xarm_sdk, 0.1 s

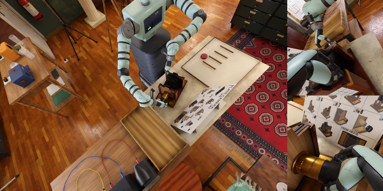R 564 -361 106, -33 49 -81, 94 22 -25, 44, tips 4 9 104, 19 64 105, 7 66 105. L 441 -184 172, 0 0 -100, -50 86 0, 0, tips 13 -42 101, 19 -38 104, 5 -39 104. Base. Camera 867 -568 1037, -43 13 -89, 64 75 -20
right.set_servo_cartesian([564.1, -361.2, 106.1, -162.5, -32.3, 93.7])
right.set_gripper_position(460)
right.move_thumb(4.4, 8.8, 103.8)
right.move_index(19.4, 64.2, 105.0)
right.move_middle(6.5, 65.7, 105.4)
left.set_servo_cartesian([441.1, -184.0, 172.3, -180.0, -0.1, -149.8])
left.set_gripper_position(0)
left.move_thumb(12.9, -41.6, 101.4)
left.move_index(19.1, -37.6, 103.7)
left.move_middle(4.9, -38.9, 103.6)
base.move(0.0, 0.0, 0.0)

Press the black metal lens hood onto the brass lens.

right.set_servo_cartesian([561.1, -351.0, 105.9, -162.5, -32.7, 94.2])
right.set_gripper_position(303)
right.move_thumb(15.3, 51.8, 89.7)
right.move_index(17.7, 41.0, 98.2)
right.move_middle(4.9, 41.9, 97.0)
left.set_servo_cartesian([441.1, -180.7, 165.4, -180.2, 0.1, -149.8])
left.move_thumb(19.0, -71.4, 79.6)
left.move_index(14.0, -22.3, 94.6)
left.move_middle(2.6, -22.8, 92.0)
base.move(-0.1, 0.0, 0.0)
